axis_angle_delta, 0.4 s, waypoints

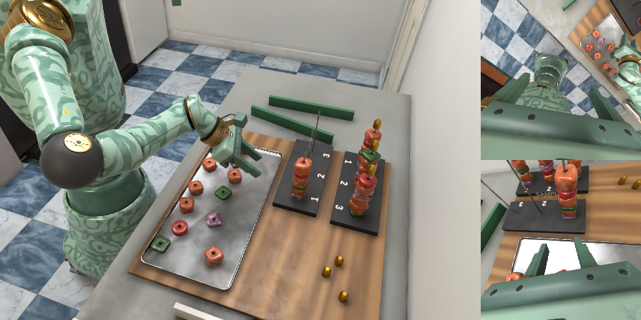R 487 -365 918, 69 -16 -71, -24 -97 -1, 47. L 342 -67 1237, 0 0 -100, 0 -100 0, 110. Base. Camera 340 -984 1539, 12 71 -69, 98 -17 0

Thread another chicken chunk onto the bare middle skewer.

right position: -4.9 3.0 -2.4; rotation: 0.02 -0.01 1.00 9.9
left position: 0.0 0.0 0.0
base: 0.0 0.0 0.0
